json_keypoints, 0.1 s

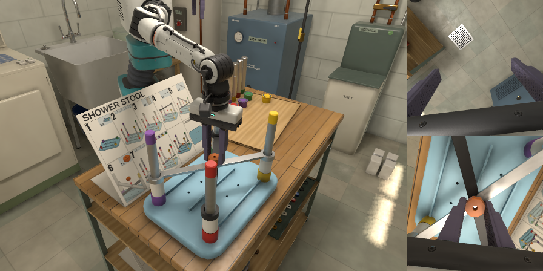R 48 -812 152, 0 0 -100, -66 75 0, 32. L 420 308 341, 0 0 -100, 0 100 0, 128. Base. Camera -195 -1351 618, 30 78 -55, 93 -37 0
{"right": {"points": [48.2, -812.4, 272.5, 65.3, -832.0, 152.4, 30.9, -792.5, 152.5]}, "left": {"points": [420.0, 307.8, 460.5, 419.9, 381.7, 340.5, 420.2, 233.7, 340.6]}, "base": [0.0, 0.0, 0.000]}

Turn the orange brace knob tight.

{"right": {"points": [48.3, -812.6, 272.4, 56.0, -832.2, 152.4, 40.5, -792.5, 152.5]}}
